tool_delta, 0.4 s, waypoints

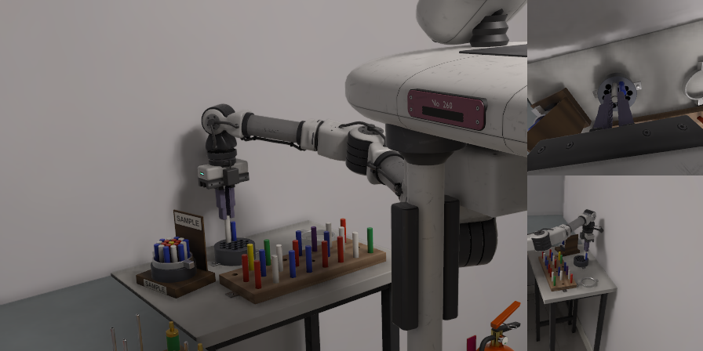R -116 470 1574, 0 100 0, 83 0 56, 10. Camera 576, -1 24 97, 100 6 0

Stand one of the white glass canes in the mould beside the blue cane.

R501501512500500500518
